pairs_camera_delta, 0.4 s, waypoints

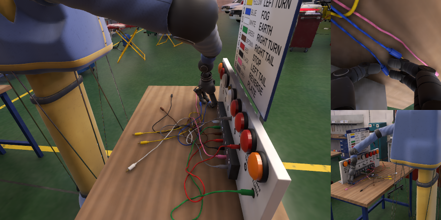R 253 -38 1044, 20 71 68, -45 -55 71, 17, tips 0 -23 158, 15 13 160, -15 19 160. Base. Camera 538, -6 -85 -53

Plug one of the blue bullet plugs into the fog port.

position x=+1 y=+3 z=+0 rotation rx=+0.1 ry=+0.0 rz=-0.1 grip=-2 thumb thumb_x=+0 thumb_y=+1 thumb_z=+0 index index_x=+0 index_y=-6 index_z=+1 middle middle_x=+0 middle_y=-1 middle_z=+0 | base forward=+0 left=+0 turn_left=+0.0
